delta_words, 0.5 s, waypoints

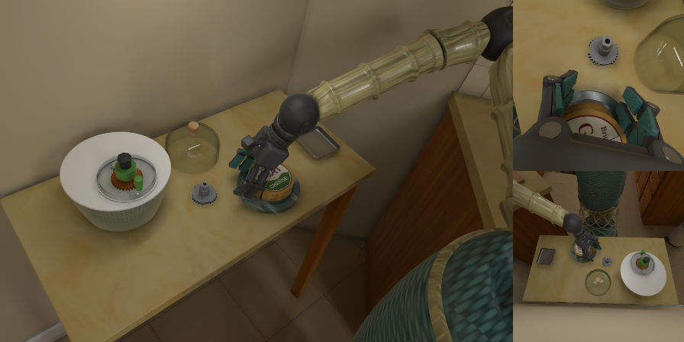R 71 752 670, -43 90 -7, -17 0 99, 77. Camera 1621, 10 73 68, 99 -14 0

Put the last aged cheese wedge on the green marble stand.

R up 1 close 1
